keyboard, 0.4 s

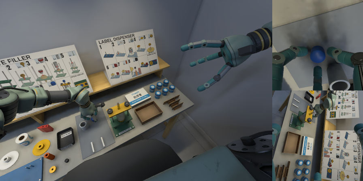R 203 228 325, -79 60 12, -16 -40 90, 142, tips 0 -82 147, 71 41 147, -71 41 147. L -289 663 365, 0 100 0, 68 0 -73, 43, tips 0 29 147, 26 -15 147, -25 -14 146. Base. Camera 1500, 0 73 68, 100 0 0

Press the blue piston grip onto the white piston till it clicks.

L> f7 x17 thumb 0 -4 -1 index -4 2 -1 middle 4 2 -1
